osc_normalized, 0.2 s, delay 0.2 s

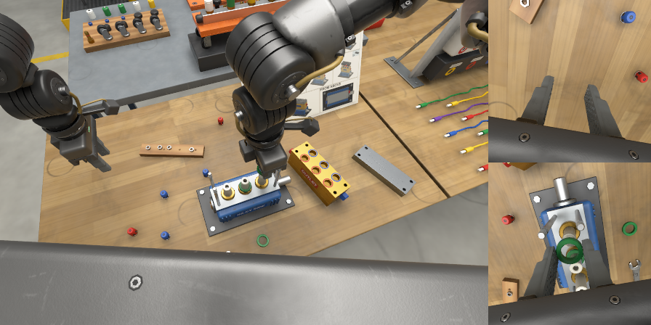R 368 -29 163, 3 -7 -100, -92 -39 0, 31. L 383 359 140, 0 0 -100, -92 -39 0, 39. Base. Head 3 60. Camera 117 4 620, 50 2 -87, 5 -100 0

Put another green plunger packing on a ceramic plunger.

[-0.004, 0.006, -0.006, 0.000, 0.000, 0.000, 1.00, 0.000, 0.000, 0.000, 0.000, 0.000, 0.000, 0.31, 0.000, 0.000, 0.000, 0.000, 0.000]
